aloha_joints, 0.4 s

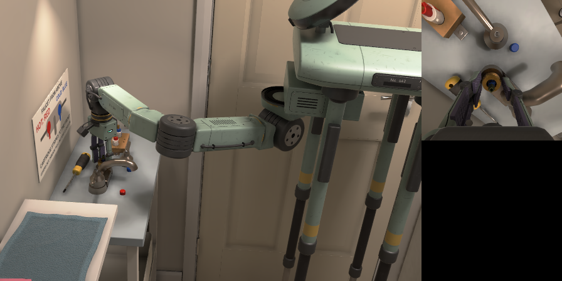R joints -45 100 91 93 80 88 -99, 767 -17 48, 0 0 -100, -78 62 0, 42. Torso joints 617. Camera 331 1394 954, 6 -87 -49, -99 -10 6
[-0.789, 1.746, 1.589, 1.627, 1.393, 1.544, -1.734, 0.35, 0.617]

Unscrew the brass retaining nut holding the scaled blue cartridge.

[-0.787, 1.715, 1.559, 1.627, 1.424, 1.578, -0.853, 0.35, 0.617]
